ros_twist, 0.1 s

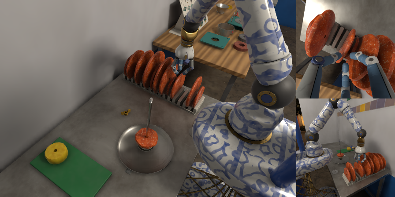R 415 -219 184, -1 0 -100, 100 -2 -1, 26, tips 0 -21 147, 18 10 147, -18 11 147. Base. Camera 173 558 767, 33 -62 -71, -85 -53 7

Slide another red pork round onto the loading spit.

twist: {linear: {x: 0.004, y: 0.005, z: -0.110}, angular: {x: 0.00, y: -0.10, z: 0.00}}
gripper: {position: 0.026}
thumb: {thumb_x: 0.000, thumb_y: 0.000, thumb_z: 0.000}
index: {index_x: 0.000, index_y: 0.000, index_z: 0.000}
middle: {middle_x: 0.000, middle_y: 0.000, middle_z: 0.000}
cmd_vel: {linear: {x: 0.000, y: 0.000}, angular: {z: 0.00}}
